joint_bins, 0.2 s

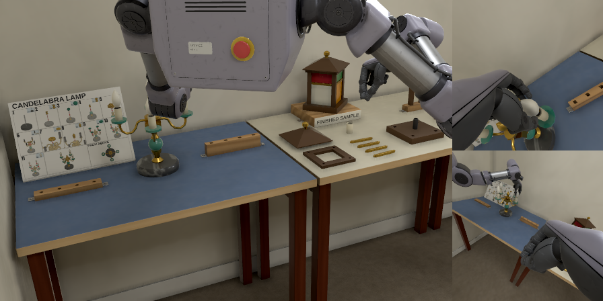R joints 4 47 129 83 -83 -6, 395 -256 376, -21 25 -94, 66 75 5, 0, tips 15 41 124, 21 52 125, 5 49 125, -12 41 60, -27 39 55. L joints 28 9 82 -14 -81 38, 607 398 293, 1 -1 -100, -75 -66 0, 39, tips 14 -20 124, 23 -73 126, 5 -74 125, -11 -40 66, -27 -37 60. Torso joints 710. Base. Camera -1037 -350 831, 86 31 -40, 32 -95 -5

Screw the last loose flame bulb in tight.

128 128 128 128 128 128 0 128 128 128 128 128 128 128 128 128 128 128 128 128 128 128 145 117 96 88 105 199 103 128 128 128 128 128 128 128 128 128 128 128 128 128 128 128 128 128 128 128
